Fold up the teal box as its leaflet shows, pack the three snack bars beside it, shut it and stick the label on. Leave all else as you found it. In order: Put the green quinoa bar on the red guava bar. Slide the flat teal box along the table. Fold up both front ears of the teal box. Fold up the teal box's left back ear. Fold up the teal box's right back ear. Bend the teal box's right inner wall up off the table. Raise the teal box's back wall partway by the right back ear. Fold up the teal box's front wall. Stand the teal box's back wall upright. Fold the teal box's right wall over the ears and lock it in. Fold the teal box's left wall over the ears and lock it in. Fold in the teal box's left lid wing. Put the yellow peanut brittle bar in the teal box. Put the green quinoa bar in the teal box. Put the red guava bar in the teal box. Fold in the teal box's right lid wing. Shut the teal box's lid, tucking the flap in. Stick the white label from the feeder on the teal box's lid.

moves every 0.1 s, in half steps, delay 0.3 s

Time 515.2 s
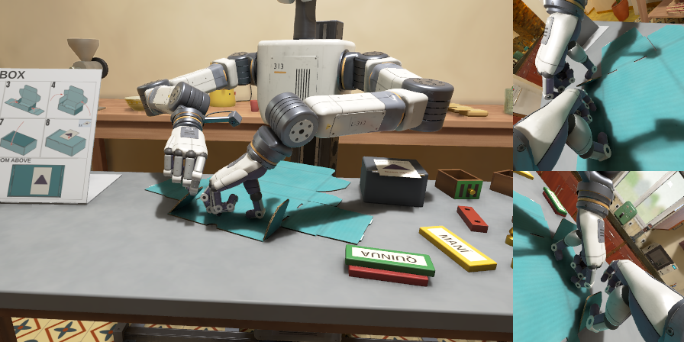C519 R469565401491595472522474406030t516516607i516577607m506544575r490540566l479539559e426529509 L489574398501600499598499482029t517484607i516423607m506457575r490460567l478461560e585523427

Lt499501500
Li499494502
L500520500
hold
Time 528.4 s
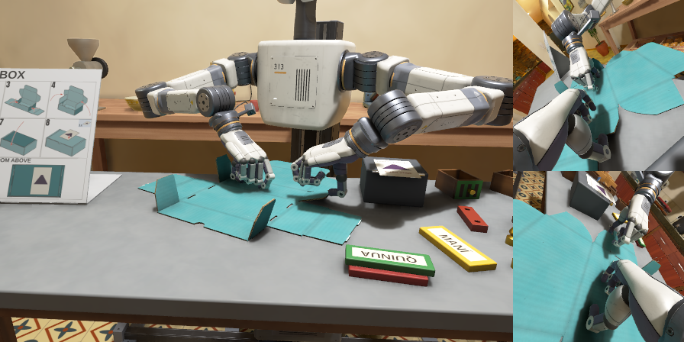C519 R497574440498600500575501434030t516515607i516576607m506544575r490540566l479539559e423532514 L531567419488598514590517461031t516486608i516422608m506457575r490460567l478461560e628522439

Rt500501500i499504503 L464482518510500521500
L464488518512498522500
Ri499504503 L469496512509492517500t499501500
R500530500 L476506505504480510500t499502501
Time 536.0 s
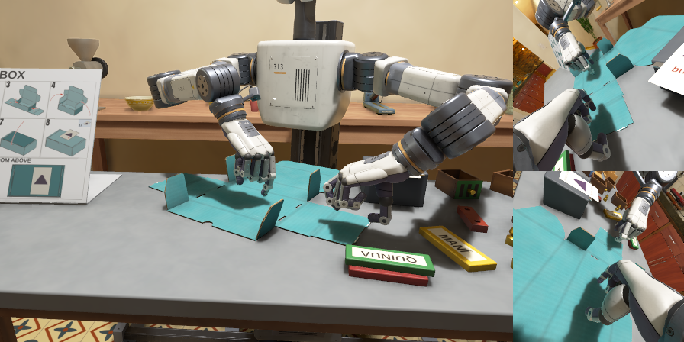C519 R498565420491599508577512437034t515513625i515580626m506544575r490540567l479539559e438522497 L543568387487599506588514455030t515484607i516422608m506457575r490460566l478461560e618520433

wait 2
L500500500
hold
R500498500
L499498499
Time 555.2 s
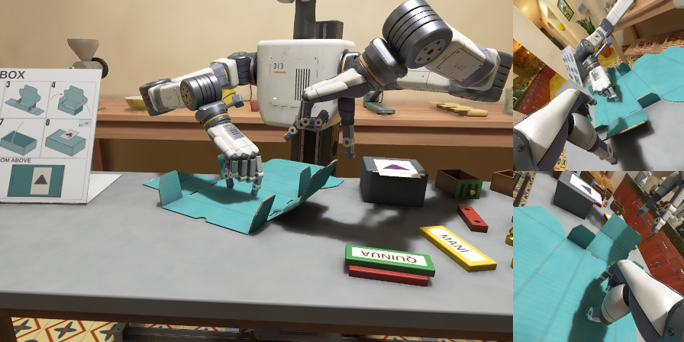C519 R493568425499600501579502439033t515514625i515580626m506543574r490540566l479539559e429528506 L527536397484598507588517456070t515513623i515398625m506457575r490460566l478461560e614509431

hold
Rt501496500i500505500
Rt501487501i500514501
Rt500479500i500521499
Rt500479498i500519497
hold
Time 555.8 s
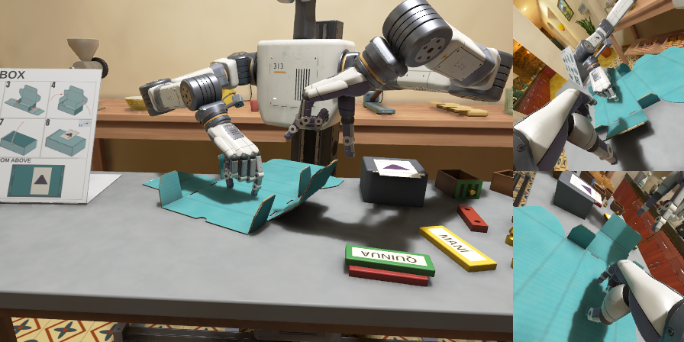C519 R493568425499600501579502439036t515512625i515583626m506543574r490540566l479539559e429528506 L527536397484598507588517456070t515513623i515398625m506457575r490460566l478461560e614508431

Rt500494498
hold
hold
R500502500t500510501i500491502 L502502516t500493501i500506500
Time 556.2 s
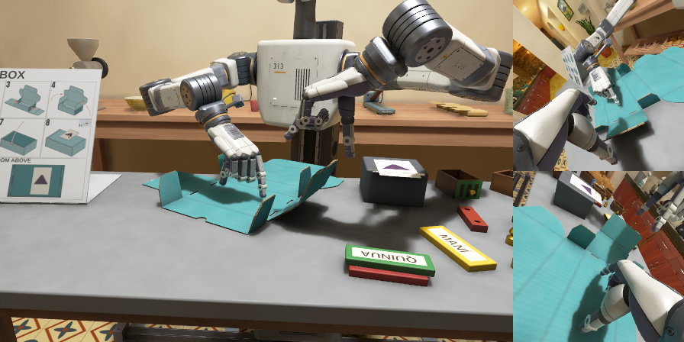C519 R493568425499600501579502439069t515489623i515604624m506543574r490540566l479539559e429528506 L527536397484598507588517456070t515513623i515398625m506457575r490460566l478461560e614509431

R500504500t500516500i500481496 L504502531496498502500t500486501i500512500
R499504501t500516497 L504500540493498502500t500486501i500511500
R500504500t500513491i500485487 L502498541493498502500t500489501i500511500
R500504500t501513484i501492488 L501500540496498502500i500513500
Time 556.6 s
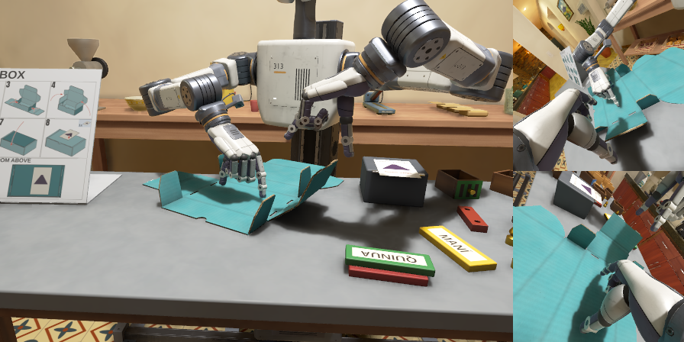C519 R493568425499600501579502439057t515497624i515595625m506543574r490540566l479539559e429528506 L527536400484599506588517456062t515508624i515405626m506457575r490460566l478461560e617509432

R500504500t500509488i500496493 L501502537496498502500t500497498i500513500
R500504500t500505492i501498495 L504502537494500503500t500492499i500512500
R500504500t499501499i500498499 L502500538493500502500t500490500i500511500
R500504500t500506500i501492498m500500498r500501498l500500498 L502500538494498500500t500489500i500505500
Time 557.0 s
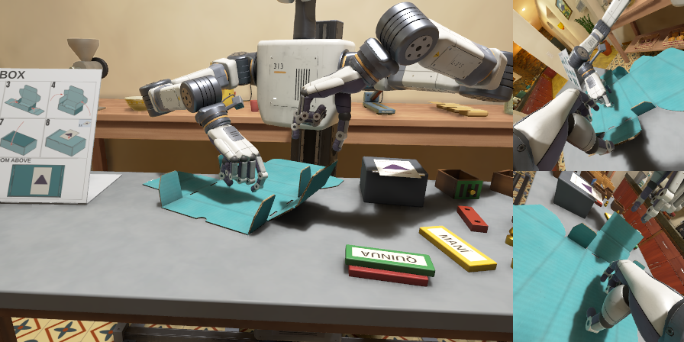C519 R493569425499600501579502439033t516513612i515579611m506543574r490540566l479539559e429529506 L528536407483599502588516456044t515496625i515418625m506457575r490460566l478461560e622509434

R500504500t500502500i500498500m499500500r500501500l500500501 L502500538496498502500t500489500i500505500
Rt501506498i501495498m500500498r500500498l500500499 L502500538494498503500t500490500e526496514
R500504500t501497498i500504499m500500501r500500501l500500501 L502502538494500503500t500499499i500504499e522494515
R500504500t500497499 L502500538496500502500t501486497i502518495m500500498r500499498l500500498e520494514
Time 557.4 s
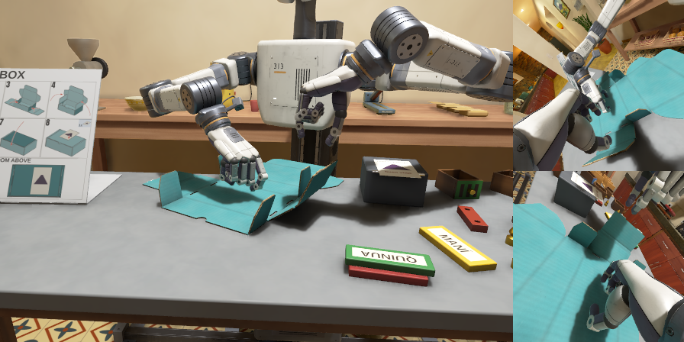C519 R493569425499600501579502439026t515518609i516575609m506544573r490540565l479539559e429529506 L528536415482598498589515456027t515485625i515429625m506457575r490460566l478461560e627509437

R500504500 L502500538494498500500t500496499i500504499m500500499r500500499l501500500
R499504499m500500501 L502500538493498502500t501483496i502513496m500500498r500500498l501500499
L502500535t499503502i499490503m500500501r500500501l500500501
R500502500 L503500523t499504502l500500501
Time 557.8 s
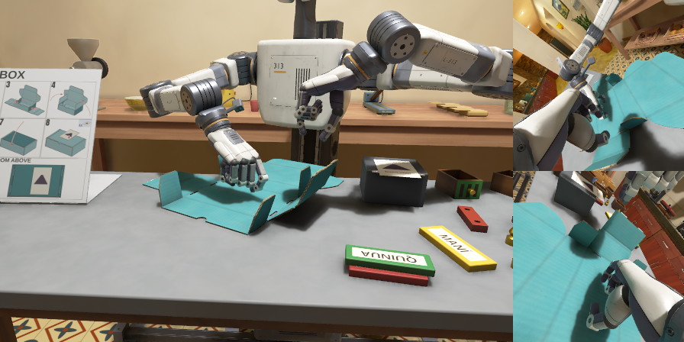C519 R493570425499600501579502439028t516517607i516577608m506543574r490540566l479539559e429530506 L529536422481598494589514456011t516475623i516440623m506457574r490460566l478461559e632508440

L500500508499500501500
hold
L500500500500500500500
L500500500
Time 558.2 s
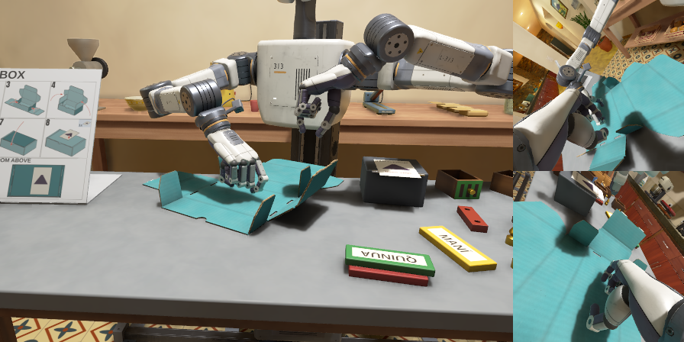C519 R492571425499600501579502439029t516516607i516578608m506543574r490541566l479539559e429530506 L529536428480598491589514457013t515473624i516433625m506457574r490460566l479461559e635508442

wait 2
R503514497
R504526496
R506530494500502500500
R507522493500504500500
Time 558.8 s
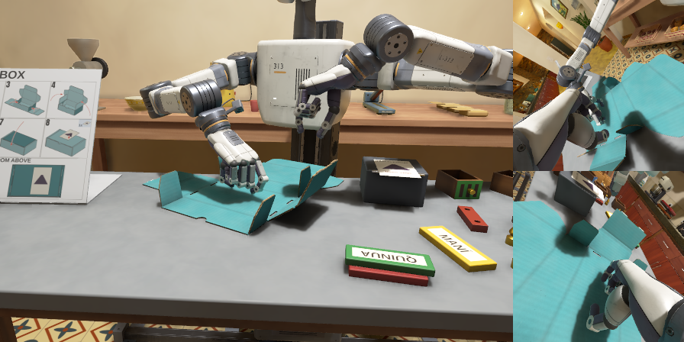C519 R492571425499600501579502439029t516516607i516578608m506543574r490541566l479539559e429530506 L529536428480598490589514457016t515475625i516432626m506457574r490460566l479461560e635508442

R507518493500508500500
R508518491500508500500 L500504497
R507518490501508501500i499501501 L501516493
R505520491503508500500t501499500 L503532491500504500500
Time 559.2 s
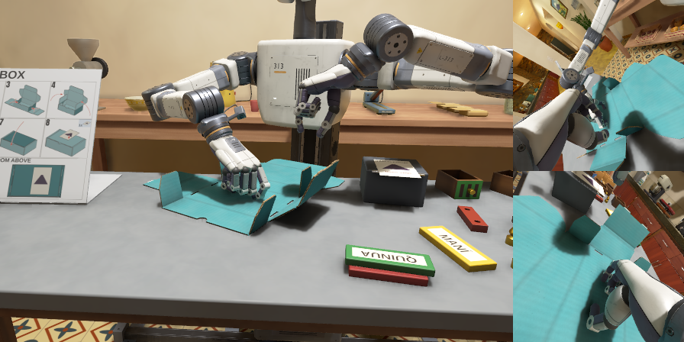C519 R494574424499600500577501437029t515517607i516577607m506543574r490541566l479539559e431532505 L529536429480598490589514457016t515475625i516432626m506457574r490460566l479461560e635508442

R504524496 L505558486500508500500
R500528500t502499500i499502502 L507578481500510500500
L507560484
Rt503498500i499503502 L503526491
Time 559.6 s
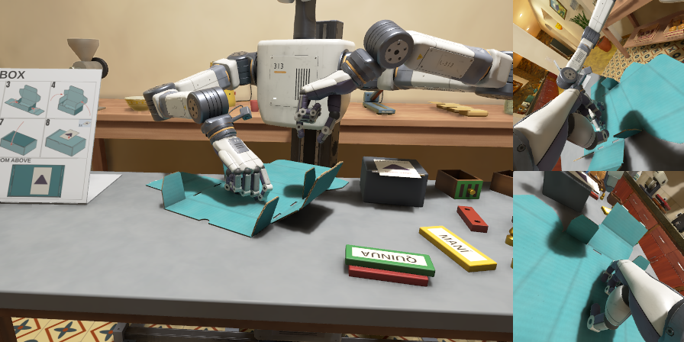C519 R495574422499600501574501433028t515517607i516577607m506543574r490541566l479539559e432532504 L529540428480597490588514455016t515475625i516432626m506457574r490460566l479461560e635509442

hold
Rt503498501
Rt504497501i499503503
hold
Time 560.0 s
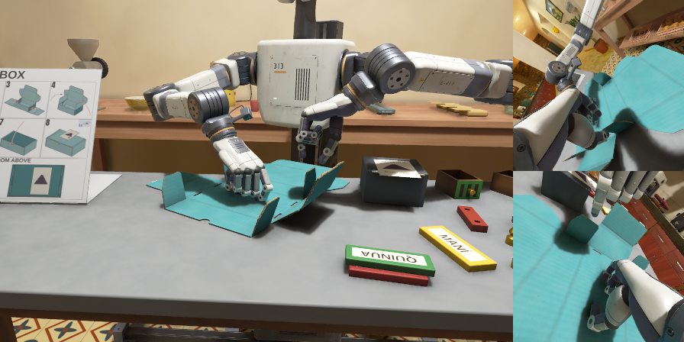C519 R496574422499600500574501433028t515517606i516577607m506543574r490541566l479539559e432532504 L530550426479597491587514452016t515475625i516432626m506457574r490460566l479461560e636513443

Ri499504503
hold
Rt505497501
hold
R499530501i498505503
Ri498506503
hold
L497504492
Rt505496500i498507503
Rt506496500
hold
